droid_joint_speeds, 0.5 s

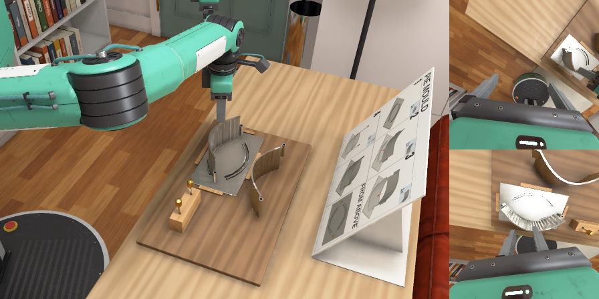R joints 103 13 -108 79 -75 77 -113, 647 15 944, 1 0 -100, -7 -100 0, 36. L joints 100 40 -87 93 97 -100 54, 621 231 1048, 0 0 -100, 0 -100 0, 110. Torso joints 583. Camera 586 -865 1637, 6 73 -68, 100 -6 3

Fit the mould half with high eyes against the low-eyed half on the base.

[0.05, 0.08, -0.08, -0.06, 0.06, 0.00, 1.05, 0.67, 0.00, 0.00, 0.00, 0.00, 0.00, 0.00, 0.00, 0.00, 0.001]
